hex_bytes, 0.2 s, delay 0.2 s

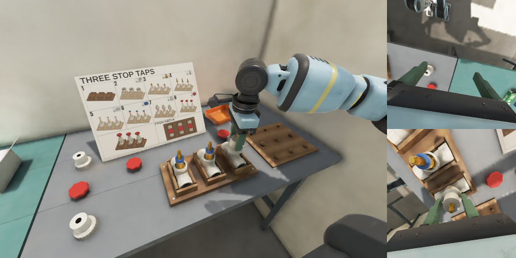R 136 338 364, -1 100 0, -7 0 100, 46. L -320 250 12, 0 100 0, -93 0 -37, 110. Base. Camera 1245, 0 62 78, 100 0 0

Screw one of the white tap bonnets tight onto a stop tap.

8008008008087FD2F9951800800800800800800000800800800
